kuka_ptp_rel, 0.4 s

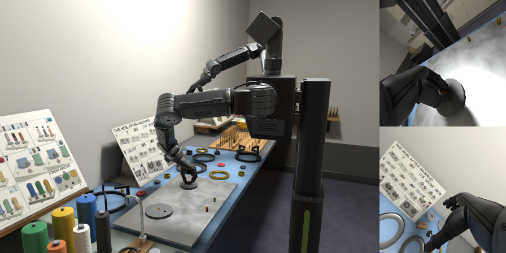R joints -9 132 8 121 96 -39 49, 479 -306 368, 0 0 -100, 100 0 0, 81, tips 13 -10 103, 18 89 104, 3 89 105, -11 90 102, -24 88 86. L joints 86 11 -130 80 -41 59 62, 390 30 34, 0 0 -100, 93 36 0, 6, tips 15 -29 104, 20 -47 105, 5 -49 105, -8 -35 47, -18 -35 43. Torso joints 780. Base. Camera -52 1158 555, 35 -91 -21, -93 -36 0

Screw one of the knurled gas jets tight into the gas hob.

R: PTP_REL {A1 -0.04, A2 -0.07, A3 -0.02, A4 -0.09, A5 0.05, A6 0.00, A7 -0.14}
L: PTP_REL {A1 -0.07, A2 0.36, A3 0.14, A4 0.22, A5 -0.34, A6 0.09, A7 0.07}
L: GRIP(0.0)
